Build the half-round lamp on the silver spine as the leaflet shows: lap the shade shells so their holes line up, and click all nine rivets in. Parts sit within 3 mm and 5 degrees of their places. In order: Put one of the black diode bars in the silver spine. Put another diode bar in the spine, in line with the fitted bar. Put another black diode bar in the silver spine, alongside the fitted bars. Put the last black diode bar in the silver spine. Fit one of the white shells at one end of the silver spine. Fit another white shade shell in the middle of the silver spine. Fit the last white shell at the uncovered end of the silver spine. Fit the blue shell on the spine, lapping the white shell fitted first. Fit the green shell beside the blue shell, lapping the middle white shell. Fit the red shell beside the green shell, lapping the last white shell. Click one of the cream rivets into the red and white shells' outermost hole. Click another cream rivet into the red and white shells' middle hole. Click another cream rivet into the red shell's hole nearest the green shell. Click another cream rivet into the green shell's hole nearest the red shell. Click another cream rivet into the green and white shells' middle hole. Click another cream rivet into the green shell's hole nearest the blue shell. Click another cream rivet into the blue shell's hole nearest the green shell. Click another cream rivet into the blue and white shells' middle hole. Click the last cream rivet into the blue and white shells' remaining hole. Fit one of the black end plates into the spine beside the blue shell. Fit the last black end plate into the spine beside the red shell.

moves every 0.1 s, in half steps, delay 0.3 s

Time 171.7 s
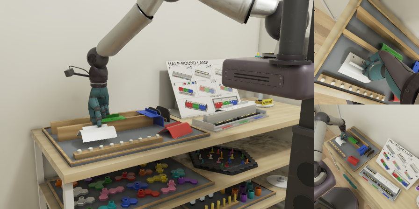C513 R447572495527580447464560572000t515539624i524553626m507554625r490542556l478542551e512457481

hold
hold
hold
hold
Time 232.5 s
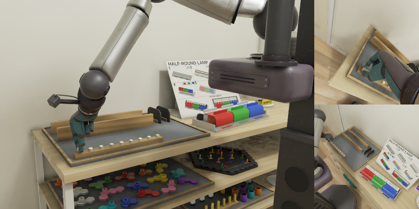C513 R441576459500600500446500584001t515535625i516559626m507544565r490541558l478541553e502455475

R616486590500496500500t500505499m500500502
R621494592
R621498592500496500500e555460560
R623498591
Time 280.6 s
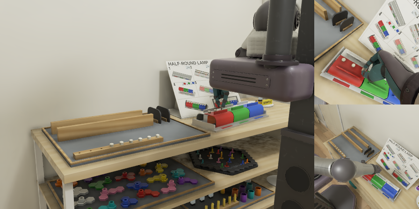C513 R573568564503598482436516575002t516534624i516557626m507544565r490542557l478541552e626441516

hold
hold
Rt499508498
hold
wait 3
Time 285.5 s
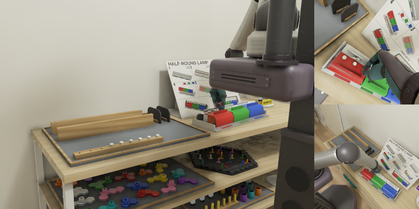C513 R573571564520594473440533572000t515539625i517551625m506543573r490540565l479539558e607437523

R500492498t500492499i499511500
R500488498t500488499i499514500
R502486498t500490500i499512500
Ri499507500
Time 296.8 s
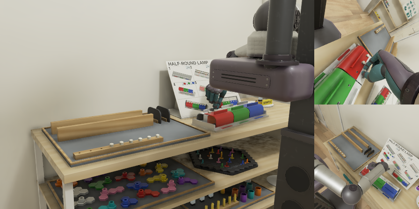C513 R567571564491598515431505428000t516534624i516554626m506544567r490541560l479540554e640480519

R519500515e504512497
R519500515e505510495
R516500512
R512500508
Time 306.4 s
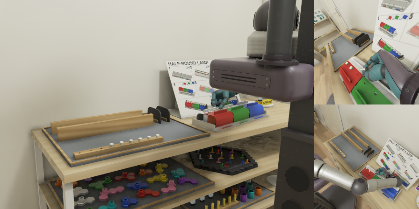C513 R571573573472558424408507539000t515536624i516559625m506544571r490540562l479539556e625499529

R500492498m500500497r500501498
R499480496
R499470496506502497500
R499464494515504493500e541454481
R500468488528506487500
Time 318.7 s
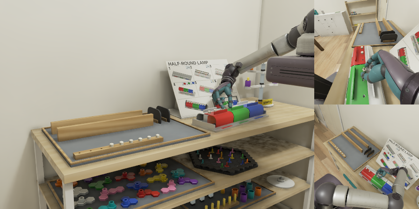C513 R581572574520574436405500469008t517531625i516564626m507544575r490540566l478539560e657493571

Rt498506500i501491499
Rt499504498i502492497m500500499
Rt499507497i502490496m500500497r500500498l501501498
Ri502490496r500500497
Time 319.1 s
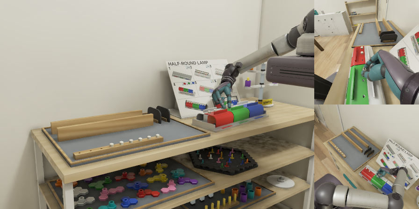C513 R581572574520574436405500469002t517535625i515559627m507544575r490540566l478539560e657493571

Rm500500497l501501497
Rm500500497r500500497
hold
Rm500500497r500500497l500500498
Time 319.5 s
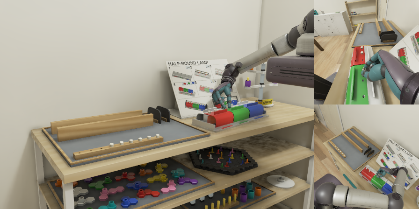C513 R581572574520574436405500469001t517534625i516558626m507544572r490540564l479540558e657493571

hold
Rm500500497r500501497l500500498
R501500496
R501494496m500501498l500501498
R501488496
R502480498t500507498i501492498m500500499r500501500
R500478500t501506498i501494498m500499501l500500501
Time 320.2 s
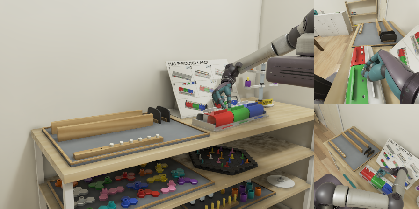C513 R581572574520574436405500469001t516534625i516558626m507544566r490541559l479540554e657493571

R500482498r500500501
R500490498m500500502
Ri500494498r500500501l501499501
hold
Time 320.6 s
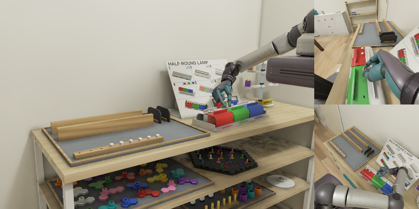C513 R581569574520574436405500469002t516534625i516558626m507544566r490542559l478541553e657491571

hold
hold
hold
hold
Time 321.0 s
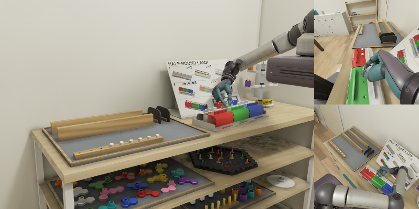C513 R581569574520574436405500469002t516534624i516558626m507544568r490542560l479540554e658491571

R502484498
R502470498
R502470498
hold
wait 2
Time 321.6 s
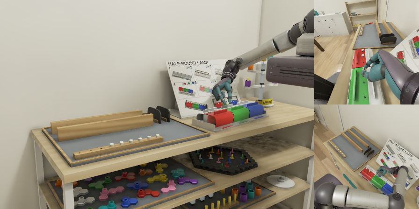C513 R581566574520574436405500469002t516534624i516558626m507544568r490542560l479540554e658490571

hold
hold
B500507500
B500518500
B500531500
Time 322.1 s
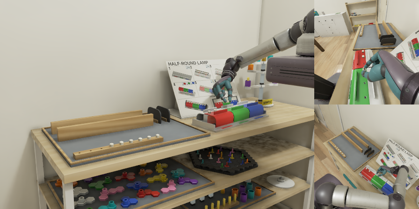C513 R581565574520574436405500469002t516534624i516558626m507544568r490542560l479540554e659488571

B500542501
B499551501
B499558501
B499562500
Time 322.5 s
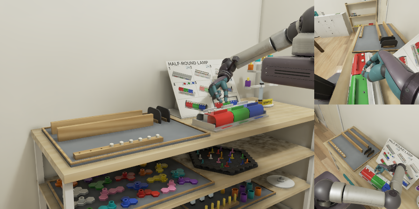C513 R573565569520574436405500469002t516534624i516558626m507544568r490542560l479540554e653488567

B500563500
B500560501
B500556501
B499549500
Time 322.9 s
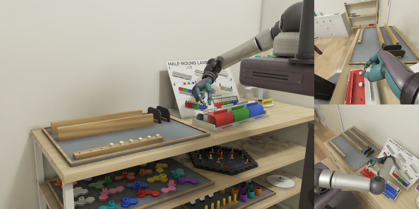C513 R548565552521574436405500469002t516534624i516558626m507544568r490542560l479540554e626488549

B500541500
B500530501
B500517501
hold
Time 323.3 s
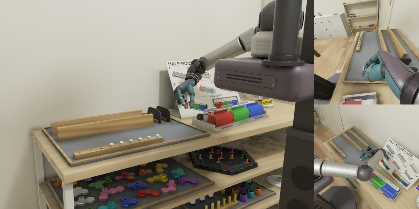C513 R530565539521574437405500469002t516534624i516558626m507544568r490542560l479540554e607488537

hold
hold
hold
hold
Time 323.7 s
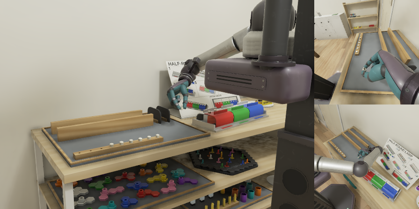C513 R526565537521574436405500469002t516534624i516558626m507544568r490542560l479540554e604488535

hold
hold
hold
Re492494503
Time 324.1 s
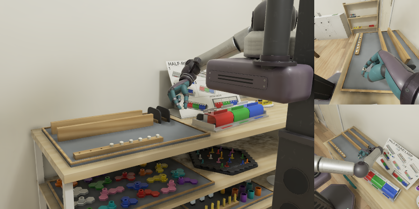C513 R526565537521574436405500469002t516534624i516558626m507544568r490542560l479540554e604488535

Re481468507
hold
hold
hold
hold
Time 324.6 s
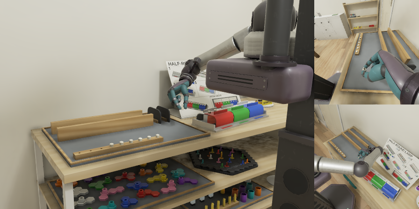C513 R526565537521574436405500469002t516534624i516558626m507544568r490542560l479540554e603487535

hold
hold
hold
hold
hold
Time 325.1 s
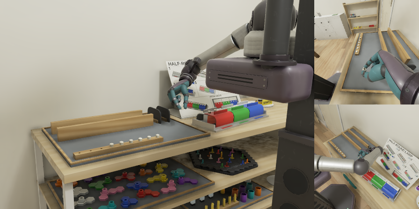C513 R526565537521574436405500469002t516534624i516558626m507544568r490542560l479540554e601484535

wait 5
R486498486510508500500
R467498473523518502500
R446496456537528504500
R432494444545536505500
R425494437552542506500
R418494433554546505500
R416494431556546505500t501507498i501493498
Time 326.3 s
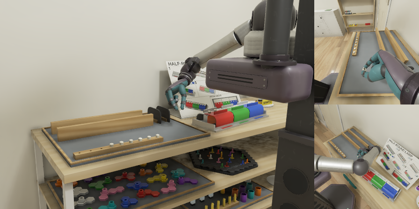C513 R522565535516580443403502476002t516534624i516558626m507544568r490542560l479540554e604479534

R415494427555544503500t501508498i501492498
R422494432551540500500m500500499
R430492443544536497500i501491498r499500499l500501499e252338423
R436490454542532495500m500500498e252370395
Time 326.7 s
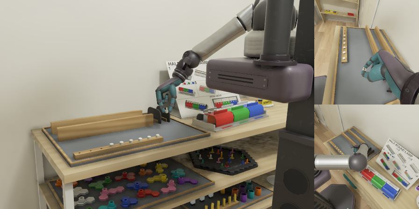C513 R507565524503595469400504504002t517534624i516558626m507544568r490542560l479540554e596456532

R439490461539532493500e266404373
R441492461541532491500r500500499l500500499e286434357
R439494461541532489500e306458348
R436496458540532485500e325478336
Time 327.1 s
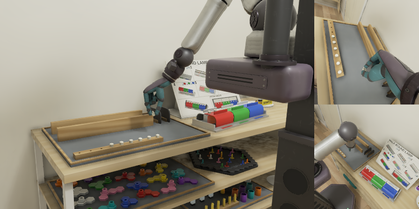C513 R495565515502600492403504524001t517535624i516558627m507544566r490542559l478541554e557433519

R432498455542534483500e339494324
R429498449541534481500e355508309
R428498447541534479500e378522315
R426500445538534475500e406536349
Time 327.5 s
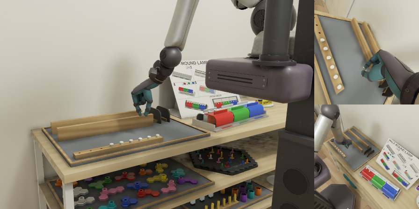C513 R486565511507599510408503540001t517535624i516558627m507544566r490542558l478541553e534428501

R421502442538536471500e420556386
R417506437537540466500
R414514431536544462500
R413522427536546458500t501507498i501492497
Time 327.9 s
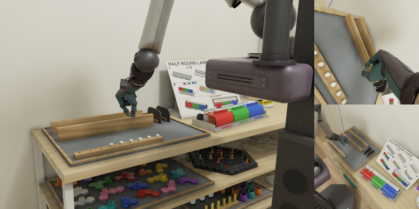C513 R475564505521593529418501557001t517535624i516558627m507544566r490542558l478541553e514430474

R426546435532542462500
R443574447525536467500
R466588465517524479500t500506499i501494498m500500501r500500501l501500501
R483586481
